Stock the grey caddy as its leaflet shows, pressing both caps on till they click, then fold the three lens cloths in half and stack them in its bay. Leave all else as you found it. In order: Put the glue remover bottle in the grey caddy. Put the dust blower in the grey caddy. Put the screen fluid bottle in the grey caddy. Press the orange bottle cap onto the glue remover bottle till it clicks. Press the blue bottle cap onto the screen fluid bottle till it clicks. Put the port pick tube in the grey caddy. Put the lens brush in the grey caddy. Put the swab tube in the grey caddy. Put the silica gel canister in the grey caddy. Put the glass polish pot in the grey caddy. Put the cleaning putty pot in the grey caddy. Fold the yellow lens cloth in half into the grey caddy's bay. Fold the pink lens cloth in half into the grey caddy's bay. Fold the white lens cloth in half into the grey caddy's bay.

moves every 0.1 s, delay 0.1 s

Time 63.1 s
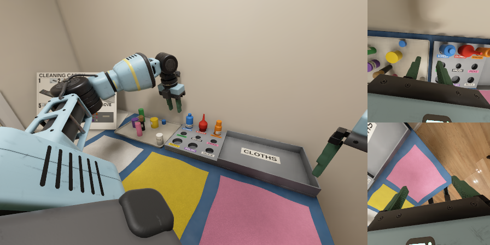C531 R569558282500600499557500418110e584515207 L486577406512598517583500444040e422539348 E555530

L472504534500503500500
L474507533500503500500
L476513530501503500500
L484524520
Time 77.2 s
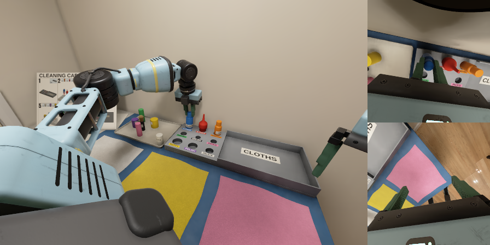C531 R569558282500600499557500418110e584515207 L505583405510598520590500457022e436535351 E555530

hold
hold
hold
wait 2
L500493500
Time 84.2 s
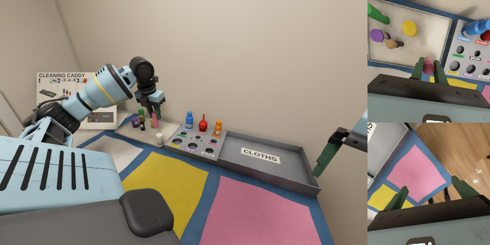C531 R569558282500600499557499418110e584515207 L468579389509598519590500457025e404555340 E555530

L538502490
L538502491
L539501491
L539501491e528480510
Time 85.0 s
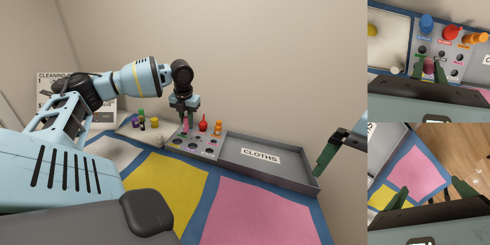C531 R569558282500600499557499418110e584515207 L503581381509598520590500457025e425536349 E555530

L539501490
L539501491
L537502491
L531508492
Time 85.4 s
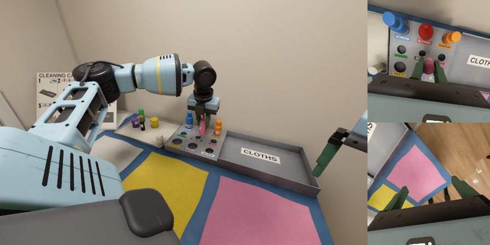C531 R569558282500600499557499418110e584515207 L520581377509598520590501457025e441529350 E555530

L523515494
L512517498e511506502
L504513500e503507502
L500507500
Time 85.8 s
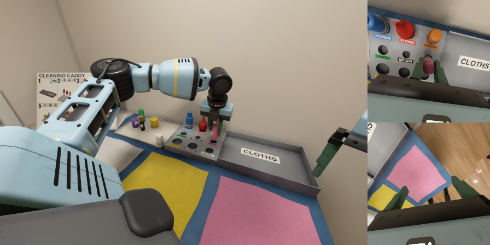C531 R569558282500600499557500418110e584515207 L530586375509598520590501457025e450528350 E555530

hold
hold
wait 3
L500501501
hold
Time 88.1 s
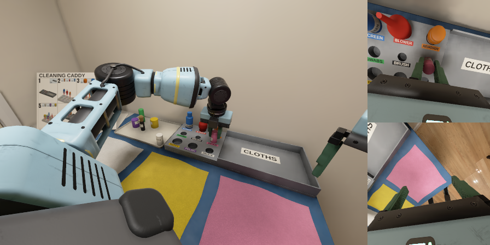C531 R569558282500600499557500418110e584515207 L531594375509598520590501457025e451531351 E555530

L500502500
L500503500
L500500500
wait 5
L500500500500500500519
hold
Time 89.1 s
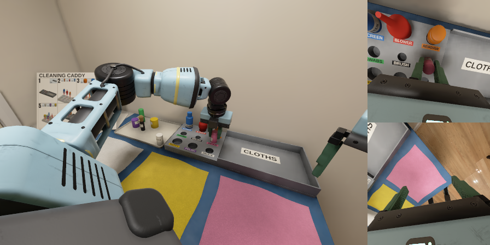C531 R569558282500600499557500418110e584515207 L531594375509598520590501457025e451531351 E555530

hold
hold
hold
hold
L500494500
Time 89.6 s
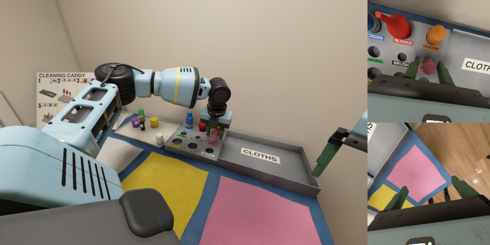C531 R569558282500600499557500418110e584515207 L531594375509598520590501457044e451531351 E555530

L499486500
L498474501
L495466502
L484471506501500499500
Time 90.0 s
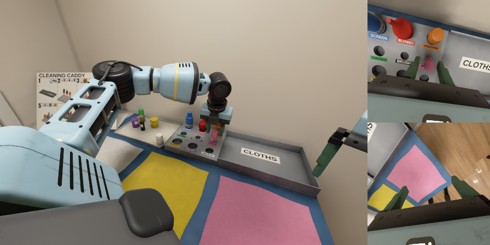C531 R569558282500600499557500418110e584515207 L530587375509598520590500457044e450528350 E555530

L470482512502500499500
L462492515503500499500
L460497516503500499500
L460500516504500498500
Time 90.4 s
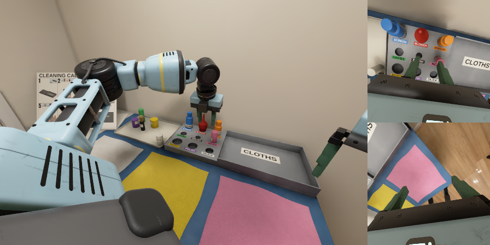C531 R569558282500600499557500418110e584515207 L519578380511597523590500457044e439528350 E555530

L460500516504500498500
L460500515503500499500
L459500516503500499500
L459500516503500499500
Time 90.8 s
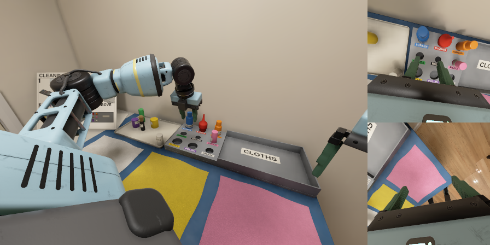C531 R569558282500600499557500418110e584515207 L501578386513595527590500457044e422537348 E555530

L460499516503500499497
L460499515504500498500
L460499515504499498500
L460500516503499499500
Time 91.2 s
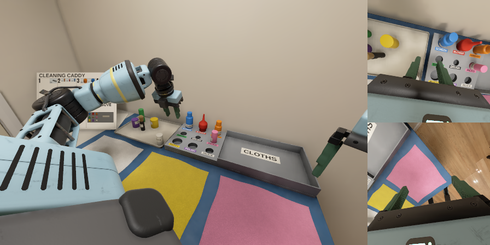C531 R569558282500600499557500418110e584515207 L483578393516593532590500456041e409549343 E555530

L460499516503500499500e482521488
L460499516504500499500e482520486
L460499516504500499500e487521488
L460499516503500499500e489522488
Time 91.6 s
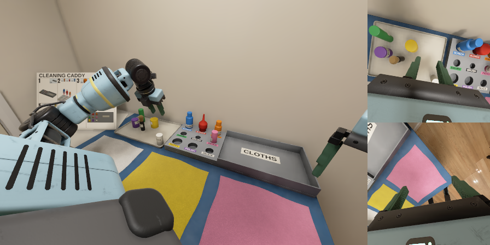C531 R569558282500600499557500418110e584515207 L465578400518591537590500457041e400559337 E555530

L461501515503500499500e490519488
L465506513503500499500e490516488
L472511511503499499500e491513489
L485514507
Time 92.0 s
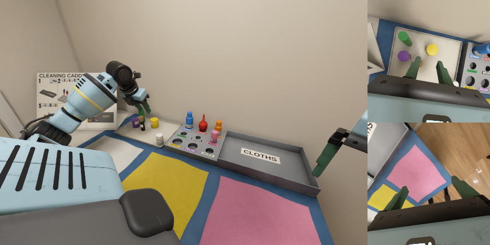C531 R569558282500600499557500418110e584515207 L449579406520589541590500456041e396568332 E555530

L496513502
L500508500500500500500
hold
hold
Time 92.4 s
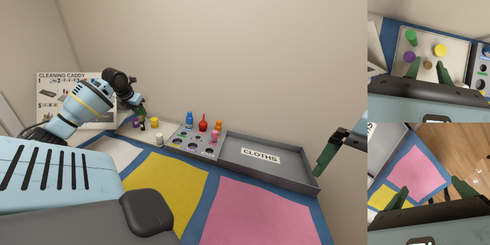C531 R569558282500600499557500418110e584515207 L445584408520588542590500457041e394571330 E555530

hold
hold
L501504500
L501510500
L500517501
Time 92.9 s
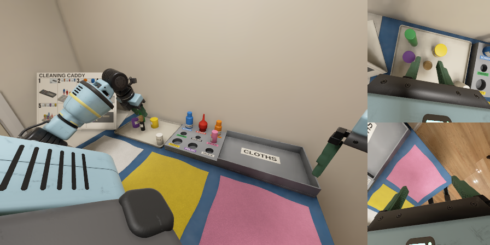C531 R569558282500600499557500418110e584515207 L445586408520589542590500457041e394571330 E555530

L500523501501500500500
L500526500
L500525500
L501518500
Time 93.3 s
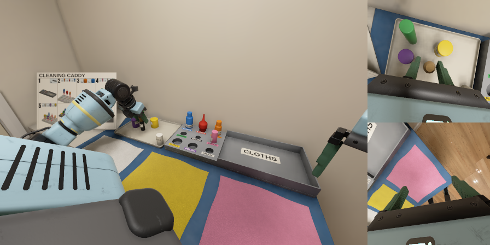C531 R569558282500600499557500418110e584515207 L445596408520588543590500457041e392575327 E555530

L501511500
L500505500
hold
hold
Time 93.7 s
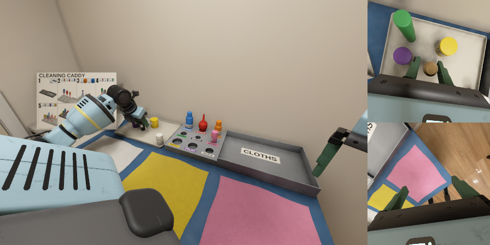C531 R569558282500600499557500418110e584515207 L445600408520588543590500457041e392577326 E555530

hold
L500500500500500500496
hold
L500500500500500500496
hold
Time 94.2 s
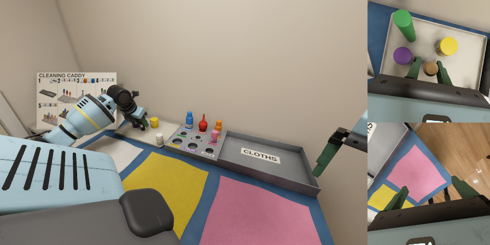C531 R569558282500600499557500418110e584515207 L445600408520588543590500457033e392577326 E555530

L500499500500500500496
hold
L500500500500500500496
hold
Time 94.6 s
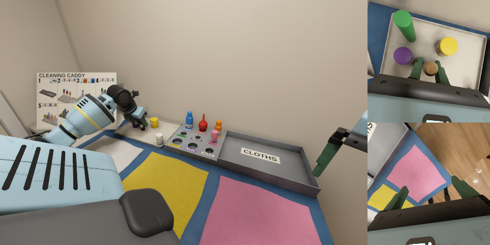C531 R569558282500600499557500418110e584515207 L445600408520588543590500457025e392577326 E555530

L500500500500500500496
hold
L500500500500500500496
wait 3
L500494500
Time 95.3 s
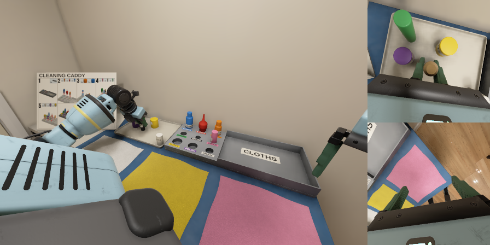C531 R569558282500600499557500418110e584515207 L445600408520588543590500457022e392577326 E555530

L500486500
L500475500
L502468499
L511469496
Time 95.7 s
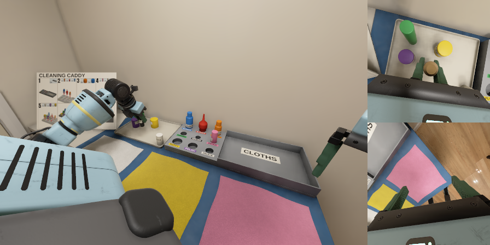C531 R569558282500600499557500418110e584515207 L445592408520588543590500457022e393575327 E555530

L521475492
L530486489
L535497487
L538501486
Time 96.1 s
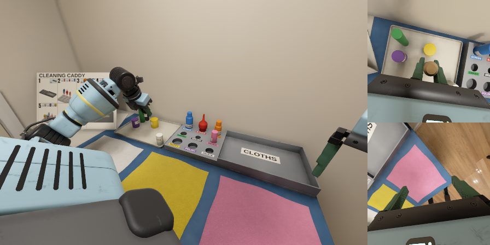C531 R569558282500600499557500418110e584515207 L455583404520588543590501457022e396570332 E555530

L539502486
L539502485
L538502485500501499500
L537502486
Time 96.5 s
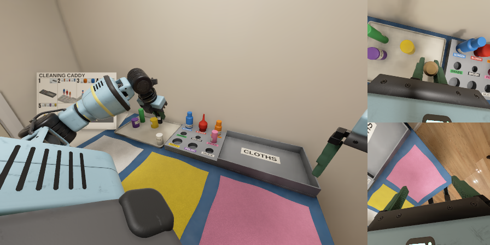C531 R569558282500600499557499418110e584515207 L472584398520588543590501457022e400563336 E555530

L538502486
L538501486
L538501486
L538501486
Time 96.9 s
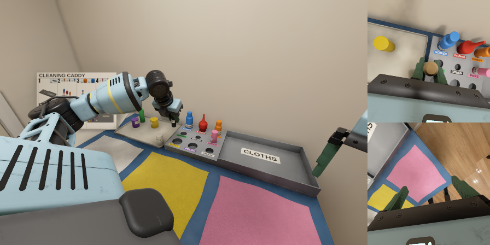C531 R569558282500600499557499418110e584515207 L489584392521588543590500457022e406553342 E555530

L538502485
L538502486e527475510
L537502486e529478509
L531509488e526484507
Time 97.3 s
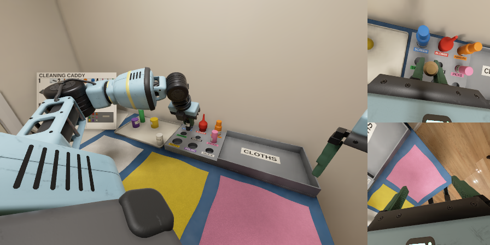C531 R569558282500600499557499418110e584515207 L506585386521588544590500457022e418541347 E555530

L523515492e520491505
L512517496e510498503
L504513498e505503502
L500507500e501504501
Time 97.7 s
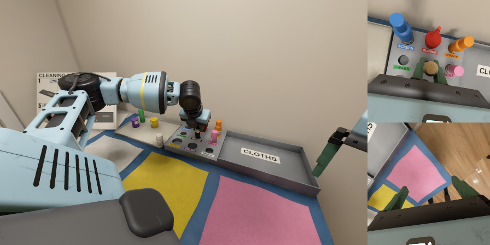C531 R569558282500600499557500418110e584515207 L514590383521587544590500457022e427536349 E555530

Le499501500
hold
hold
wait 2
L501500501
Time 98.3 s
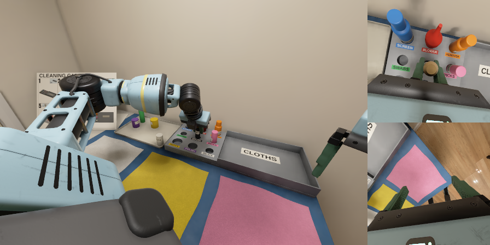C531 R569558282500600499557500418110e584515207 L514592383521587544590500457022e427537349 E555530

hold
L501501501
hold
L501502500
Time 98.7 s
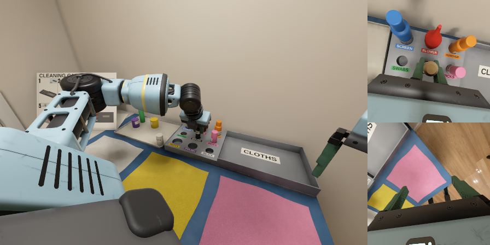C531 R569558282500600499557500418110e584515207 L515592384521587544590500457022e427537349 E555530

L500503500
L500503500
L500503500
L500503500
